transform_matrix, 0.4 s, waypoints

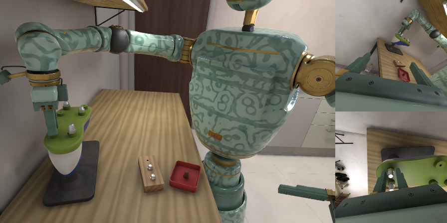R 638 -233 223, 1 0 -100, -39 -92 0, 26. L 457 302 202, 39 -91 -15, -81 -42 40, 110. Base. Camera 780 279 497, -70 -59 -41, -67 74 8
right matrix: 0.921 -0.389 0.010 0.638 -0.389 -0.921 -0.002 -0.233 0.010 -0.002 -1.000 0.223; gripper: 0.026
left matrix: 0.427 -0.814 0.394 0.457 0.036 -0.421 -0.907 0.302 0.903 0.401 -0.151 0.202; gripper: 0.110
base: 0.000 0.000 0.000

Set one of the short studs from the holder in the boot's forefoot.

right matrix: 0.910 -0.411 0.049 0.626 -0.411 -0.911 -0.002 -0.225 0.045 -0.018 -0.999 0.249; gripper: 0.033
left matrix: 0.427 -0.814 0.394 0.457 0.035 -0.421 -0.907 0.302 0.904 0.401 -0.151 0.202
